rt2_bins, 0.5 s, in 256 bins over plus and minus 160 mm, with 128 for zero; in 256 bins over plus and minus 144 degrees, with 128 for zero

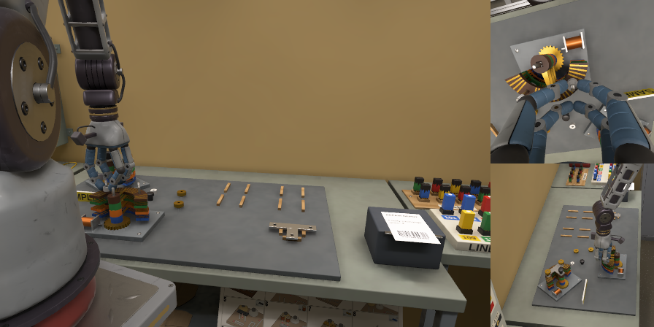R 639 267 101, -1 -1 -100, -8 100 -1, 12, tips 18 -13 146, 18 15 146, -18 8 143, -18 -5 143. Base. Camera 84 -312 388, 87 38 -31, 40 -92 1

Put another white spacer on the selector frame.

0 128 128 127 128 128 128 255 128 128 128 128 128 128 128 128 128 128 128 128 128 128 128
